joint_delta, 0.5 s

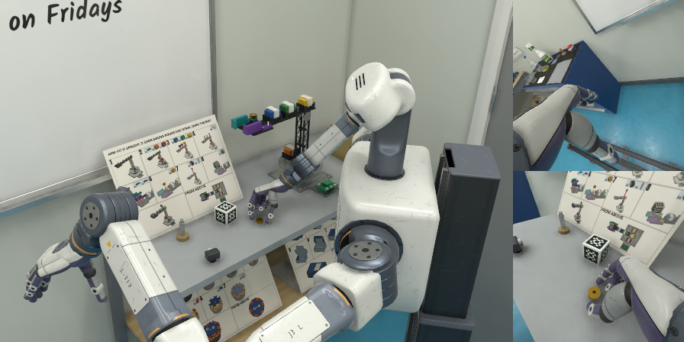R joints 37 99 -86 104 22 11 98, 386 -470 17, 11 49 -86, 97 -23 0, 23, tips 15 20 124, 15 73 126, 7 44 74, -10 40 64, -22 39 59. L joints 80 55 -52 100 65 -91 36, 599 309 332, 0 0 -100, -100 0 0, 96, tips 15 12 123, 21 -106 124, 4 -106 125, -13 -107 122, -28 -104 102. Torso joints 631. Base. Camera 121 1047 1039, 16 -86 -48, -98 -19 1

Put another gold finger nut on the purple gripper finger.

R647511420643513152491499t500501500i500500500m500500500r500500501l501501500 B500500500
